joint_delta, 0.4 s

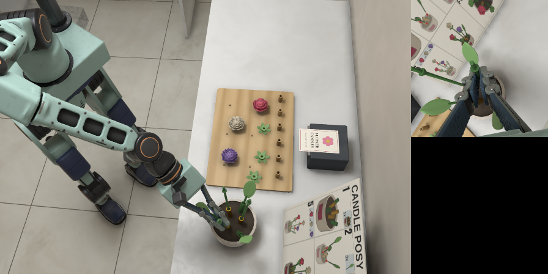R joints 45 54 51 107 57 -23 109, 697 -47 170, 69 5 -72, -18 -96 -23, 4. Torso joints 420. Camera 916 -268 1162, -35 34 -87, 78 62 -7

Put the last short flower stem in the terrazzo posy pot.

R500542510500447470526496
